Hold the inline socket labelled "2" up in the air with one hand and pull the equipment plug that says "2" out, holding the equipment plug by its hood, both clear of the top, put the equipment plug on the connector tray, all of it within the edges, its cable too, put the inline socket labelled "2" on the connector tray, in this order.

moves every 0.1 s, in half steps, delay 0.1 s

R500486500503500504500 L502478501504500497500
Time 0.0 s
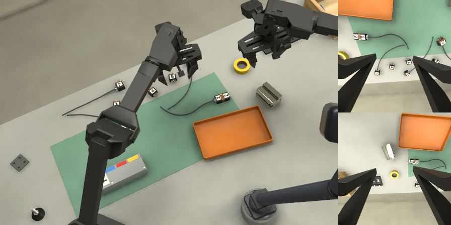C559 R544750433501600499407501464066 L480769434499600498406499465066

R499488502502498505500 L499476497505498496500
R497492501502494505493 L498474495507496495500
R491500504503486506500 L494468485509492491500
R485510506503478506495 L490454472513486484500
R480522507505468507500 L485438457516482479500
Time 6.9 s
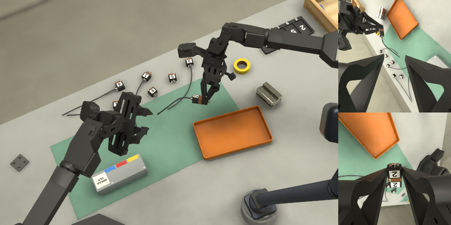C559 R498763413464576447485439423024 L463744387542576550472563427038

R417460398465520510500 L529530518
R427462408472516510500 L529528518
R444464431482510508500 L522520514
R461466454489506508500 L518514510
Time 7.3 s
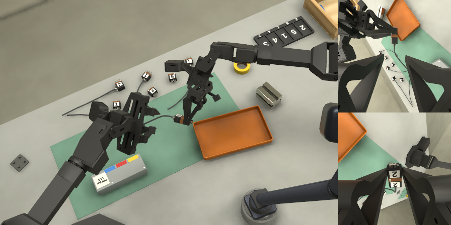C559 R486761397456565438478425437024 L467749390542576549472563427038

R477470476
R486472492
L504500502
R494474499499502506500
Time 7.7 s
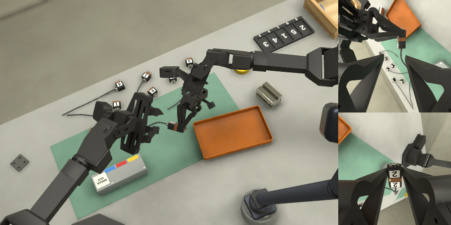C559 R483760393455563437477423440024 L469750391542576549472563427038

hold
hold
L504502500503498499500
L508510498503496499500
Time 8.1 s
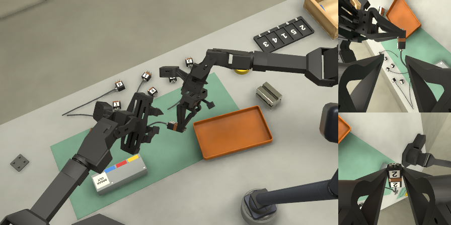C559 R482760393454563437477423440024 L469751391542576550472563427038

L514524496505492498500
L519536494506490497500
L522544501508490498500
L526546507507494499500
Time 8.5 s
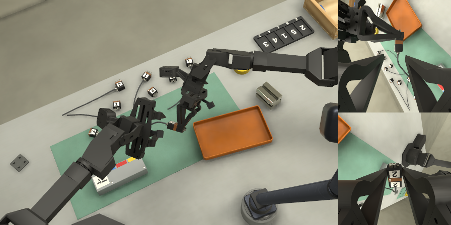C559 R482760393454563437477423440024 L471755390540575553477564427038

L524542515
L521536520504500500500
L516526520
R496476498 L512518516
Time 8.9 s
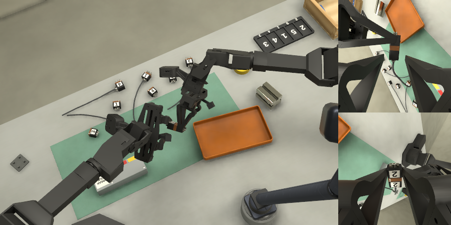C559 R482760393454563437477423440024 L474762392539574555479566428038

L509508509
hold
hold
hold
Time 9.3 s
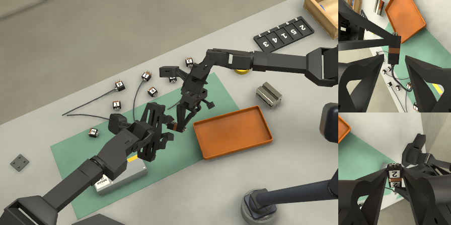C559 R482760393454563437477423440024 L475764394539574556479566428038

L504496502502500501462
hold
hold
L504494502501502498500
hold
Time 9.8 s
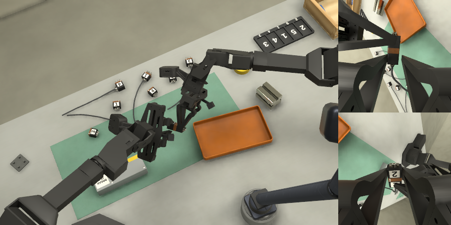C559 R482760392455563437477423440024 L475764394538574556479566428021

hold
hold
hold
hold
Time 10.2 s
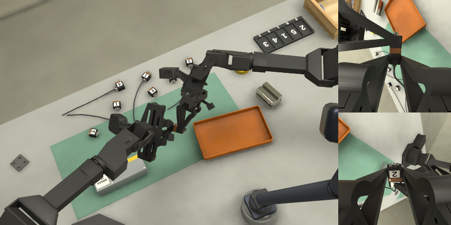C559 R482760392455563437476423441024 L475764393539574555478565428017

hold
hold
R497474501 L501494503
R500476491500498504500 L493492505503498499500
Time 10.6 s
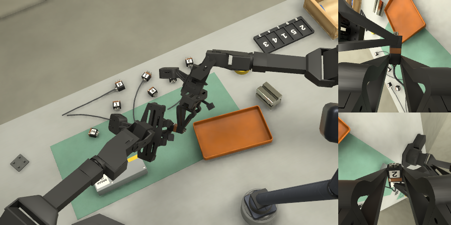C559 R482760392455563437476423441024 L475764393539574555478565428017

R504480480501496503500 L484492509503494499500
R507480467501492503500 L474494513503492499500
R511480456500490500500 L466496516502488501500
R514480446500488500500 L457498520502486501500
R517478436500486500500 L448500524503484504500
R519478428500484500500 L442502527503484504500
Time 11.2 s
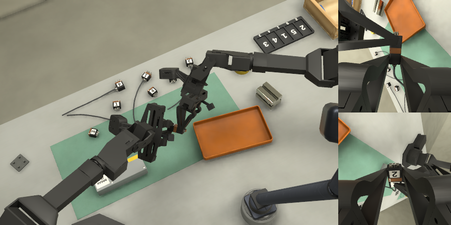C559 R483761392455563437476424440024 L475765393539574555480565427017

R522476421500482500500 L435504531502482505500
R524476415498480499500 L431504535
R526474411 L424504538502478505500
R527472405497478501500 L421504541502476505500
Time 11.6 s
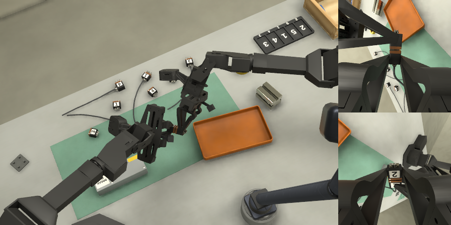C559 R483761391456564437475424440024 L475765393539574555479565427017

R528470399 L419504540501476507500
R518462417499482506500
hold
L497492501503500499500
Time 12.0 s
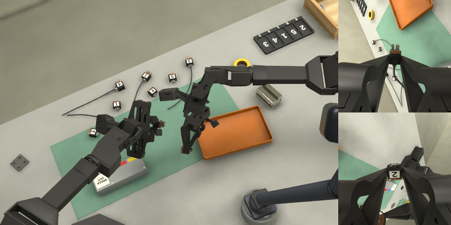C559 R486763377465565432479424438024 L465767398530576558485564424017

hold
R502454505500500509500
hold
L499490502
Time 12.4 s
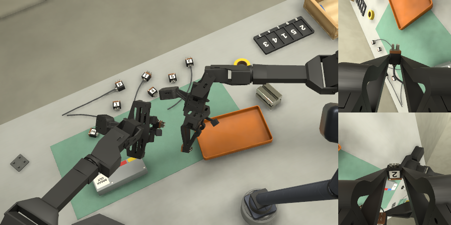C559 R486763379465565433478424438024 L465767398530576558485563424017

hold
hold
hold
hold
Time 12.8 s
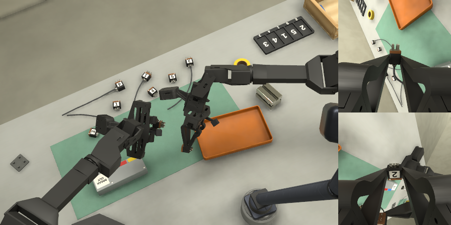C559 R486763379465565433478424438024 L465767398530576558485563424017

hold
hold
hold
hold
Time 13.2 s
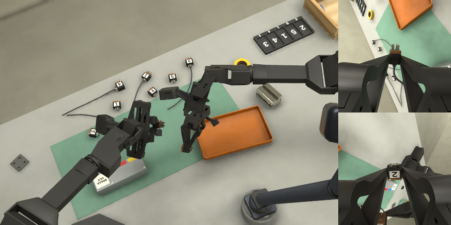C559 R486763379465565433478424438024 L465767398530576558485563424017

hold
hold
hold
hold
R509458500502500508500 L499488502504504497500
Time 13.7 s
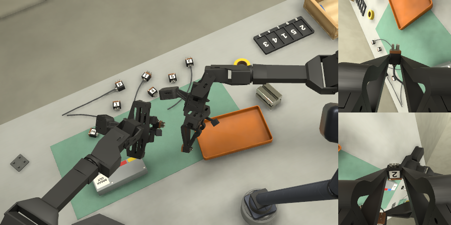C559 R486763379465565433478424438024 L464767398530576558485563424017

R516460504503502506500 L499486502504510497500
R530462512510506503500 L502482501504518497500
R544462519514510503500 L504478500505526496500
R558464527518516501500 L509472500503534495500
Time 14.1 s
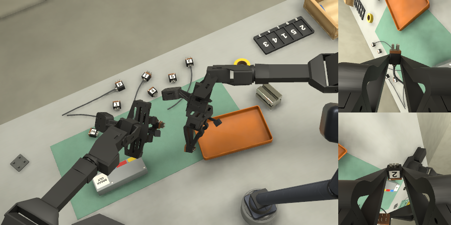C559 R489765380466568435475427437024 L465768397533576555478563426017

R570470531522518498500 L515464501504540493500
R574474536523520495500 L527458505503542490500
R576478537526518494500 L536458506503544490500
R576480537526518494500 L542464507503546490500
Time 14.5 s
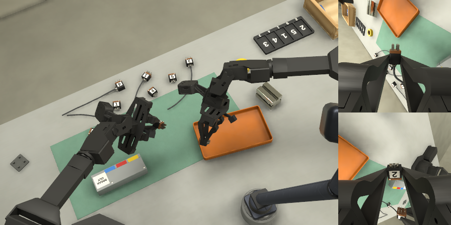C559 R500766385465577446464436432024 L467765397546576546461564434017

R577482535526518494500 L544466508502546492500
R578482533525518496500 L545468509502546492500
R579484531525518496500 L545470509502546492500
R578486533526518494500 L544476508502548492500
